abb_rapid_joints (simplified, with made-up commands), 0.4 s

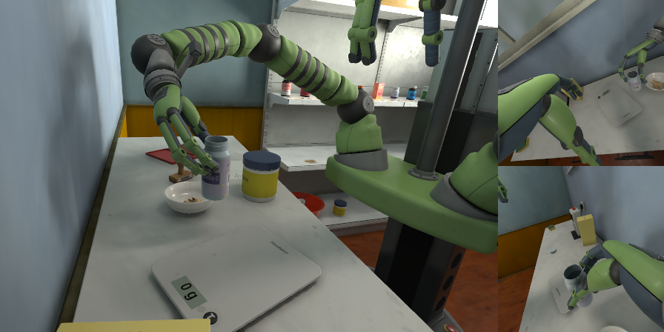R joints 5 56 28 58 12 61 -27, 715 12 149, -49 48 -73, 70 72 0, 50, tips 15 8 147, 23 73 144, 6 73 144. L joints -14 3 4 99 -35 51 27, 582 221 331, 0 0 -100, -100 0 0, 118, tips 15 27 141, 23 -110 144, 6 -110 144. Torso joints 383. Camera 930 441 318, -52 -78 -35, -84 53 7
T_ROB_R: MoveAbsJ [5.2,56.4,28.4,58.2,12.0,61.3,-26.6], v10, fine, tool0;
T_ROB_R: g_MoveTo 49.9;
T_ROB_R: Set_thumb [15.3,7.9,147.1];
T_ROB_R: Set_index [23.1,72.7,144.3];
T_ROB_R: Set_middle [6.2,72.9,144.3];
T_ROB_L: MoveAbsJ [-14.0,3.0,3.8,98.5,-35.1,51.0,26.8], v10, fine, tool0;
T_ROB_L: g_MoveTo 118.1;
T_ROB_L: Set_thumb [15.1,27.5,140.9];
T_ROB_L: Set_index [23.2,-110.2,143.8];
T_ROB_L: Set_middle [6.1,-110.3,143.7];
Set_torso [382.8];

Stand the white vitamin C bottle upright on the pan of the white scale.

T_ROB_R: MoveAbsJ [2.5,58.8,30.5,67.7,14.8,42.5,-26.5], v300, fine, tool0;
T_ROB_R: g_MoveTo 35.0;
T_ROB_R: Set_thumb [15.7,20.5,148.2];
T_ROB_R: Set_index [22.0,60.9,141.4];
T_ROB_R: Set_middle [6.1,66.1,142.3];
